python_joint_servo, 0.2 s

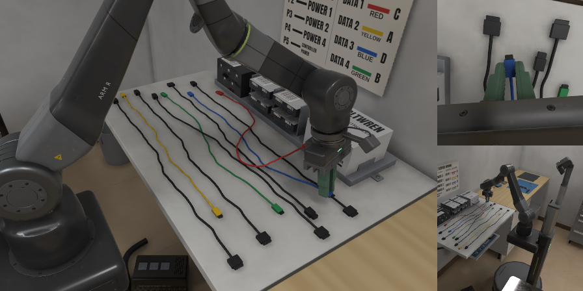R joints 12 46 77 -11 52 70, 604 -211 50, 5 -17 -98, -97 -26 0, 13. Torso joints 490. Base. Camera 114 -567 575, 41 69 -59, 86 -51 1
arm.servo_j([0.201, 0.810, 1.352, -0.197, 0.906, 1.227])
arm.gripper.move(0.013)
torso.move(0.490)
base.move(0.000, 0.000, 0.000)

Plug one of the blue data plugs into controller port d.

arm.servo_j([0.190, 0.777, 1.353, -0.178, 0.915, 1.066])
arm.gripper.move(0.000)
